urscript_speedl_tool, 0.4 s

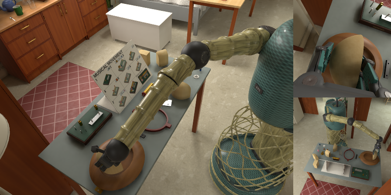R -257 888 458, -43 86 27, 52 -1 86, 54. Camera 1838, -5 72 69, 100 7 0

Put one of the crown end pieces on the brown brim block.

speedl(in_tool([-0.016, 0.000, 0.052, 0.00, 0.01, 0.00]), a=5)
rq_move(160)
